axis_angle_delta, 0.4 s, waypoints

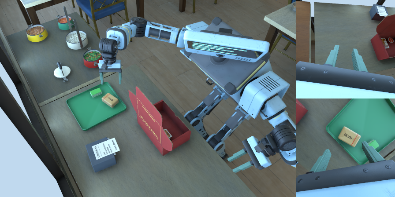R 601 -308 143, 18 21 -96, 86 -50 5, 84. L 437 418 225, 72 -26 -64, -33 -94 0, 35. Base. Camera 934 620 1175, -33 -54 -78, -84 54 -2

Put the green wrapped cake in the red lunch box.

right position: 7.5 -9.6 -4.7; rotation: -0.22 0.21 0.95 27.9
left position: 0.0 0.0 0.0
base: 0.0 0.0 0.0
